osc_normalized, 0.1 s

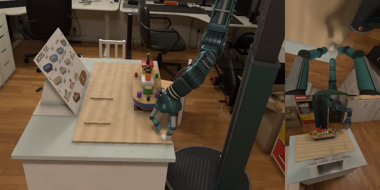R 224 430 65, 0 0 -100, -99 -11 0, 33, tips 0 -25 152, 22 12 153, -22 12 152. Base. Camera 105 1292 716, 21 -84 -51, -96 -28 6

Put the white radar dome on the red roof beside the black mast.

[0.004, 0.004, -0.019, 0.000, 0.000, 0.000, 0.56, 0.000, 0.000, 0.000, 0.000, 0.000, 0.000, 0.000, 0.000, 0.000, 0.000, 0.000, 0.000]
